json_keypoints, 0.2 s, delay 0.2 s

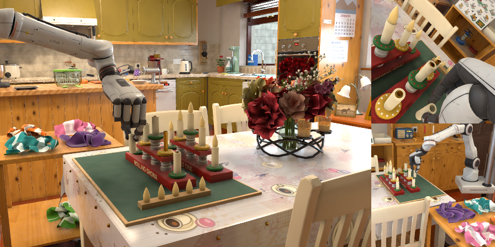R 619 239 905, 0 -1 -100, 64 -77 1, 5, tips 22 47 176, 23 85 178, 9 62 93, -14 57 82, -30 57 75. Camera 695 -863 1136, 8 98 -18, 100 -9 -1
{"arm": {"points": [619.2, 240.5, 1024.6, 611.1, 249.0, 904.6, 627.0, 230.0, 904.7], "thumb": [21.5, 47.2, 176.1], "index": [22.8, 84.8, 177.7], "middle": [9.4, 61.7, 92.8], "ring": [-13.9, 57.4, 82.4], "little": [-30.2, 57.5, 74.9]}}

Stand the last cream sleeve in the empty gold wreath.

{"arm": {"points": [667.1, 200.2, 1097.3, 659.2, 207.0, 977.3, 673.1, 192.6, 977.3], "thumb": [22.5, 60.6, 172.3], "index": [24.6, 72.0, 173.7], "middle": [9.4, 64.0, 89.6], "ring": [-14.0, 59.7, 79.5], "little": [-30.0, 58.5, 72.9]}}
